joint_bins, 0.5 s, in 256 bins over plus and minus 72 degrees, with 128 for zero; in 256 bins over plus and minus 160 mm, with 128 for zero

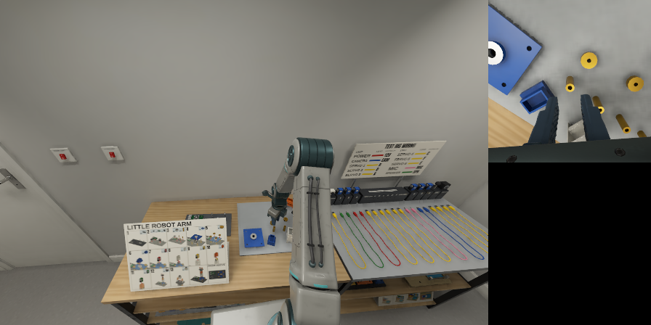R joints 15 44 5 111 -7 26 -46, 523 -94 105, 0 0 -100, 66 -76 0, 25. Torso joints 588. Base. Camera 11 139 857, 81 -10 -57, -12 -99 0

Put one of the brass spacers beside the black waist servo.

128 130 128 128 128 126 128 58 128 128 128 128
